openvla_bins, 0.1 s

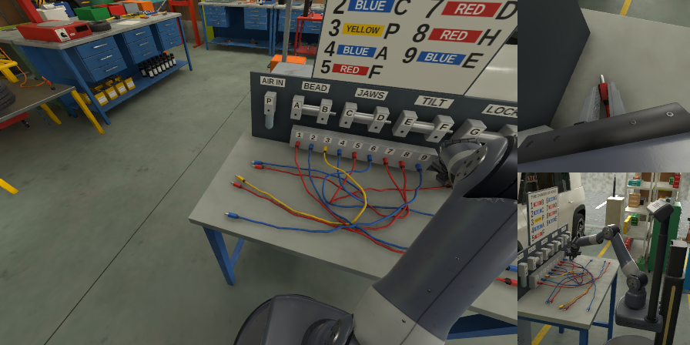R 668 38 670, 59 41 69, 30 68 -67, 16. Base. Camera 531, 0 -69 -73

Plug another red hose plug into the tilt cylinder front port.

128 127 126 128 128 128 0 128 128 128
